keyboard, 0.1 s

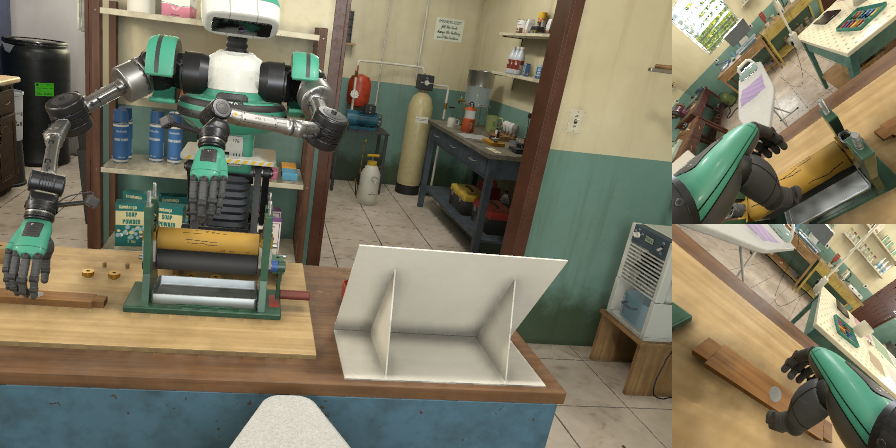R -568 579 1122, -2 100 -1, 12 -1 -99, 58, tips 15 11 124, 21 86 125, 4 82 125, -13 83 122, -28 85 109. L -250 393 1190, 0 100 0, -12 0 99, 57, tips 15 -12 125, 21 -84 125, 4 -85 125, -12 -85 122, -27 -87 109. Base. Camera 630, 4 31 95, 99 -12 0

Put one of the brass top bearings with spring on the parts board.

R> d4 r20 w2 k1 q4 x6 thumb 0 -5 0 index 0 1 0 ring 0 -2 0 little 0 -1 0 L> f12 thumb 0 5 1 index 0 -2 1
